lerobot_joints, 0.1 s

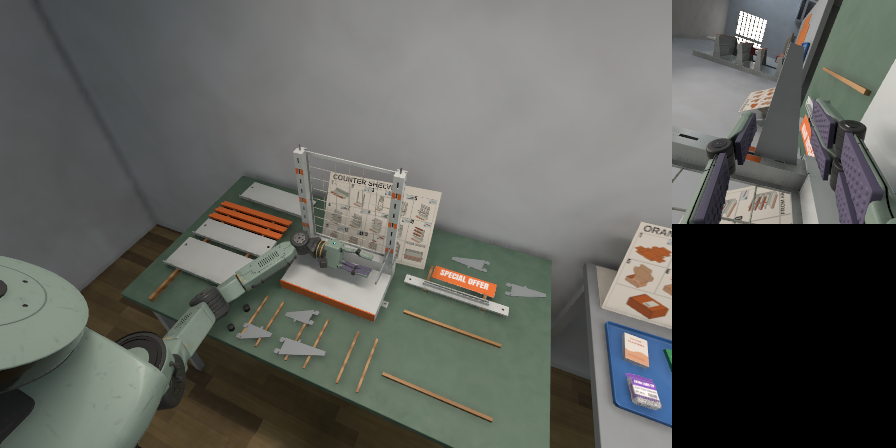R joints -32 57 66 74 46 59 150, 828 -270 889, 1 -100 -1, -31 1 -95, 49. Torso joints 619. Base. Camera 140 -499 1796, 64 31 -70, 42 -91 -2
{"j1.pos": -32.2, "j2.pos": 56.7, "j3.pos": 66.2, "j4.pos": 74.0, "j5.pos": 45.7, "j6.pos": 59.0, "j7.pos": 150.2, "grip.pos": 41, "t1.pos": 618.8, "forward.pos": 0.0, "left.pos": 0.0, "turn_left.pos": 0.0}

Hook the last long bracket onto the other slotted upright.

{"j1.pos": -32.8, "j2.pos": 57.4, "j3.pos": 66.5, "j4.pos": 74.1, "j5.pos": 45.8, "j6.pos": 60.9, "j7.pos": 150.1, "grip.pos": 49, "t1.pos": 618.8, "forward.pos": 0.0, "left.pos": 0.0, "turn_left.pos": 0.0}
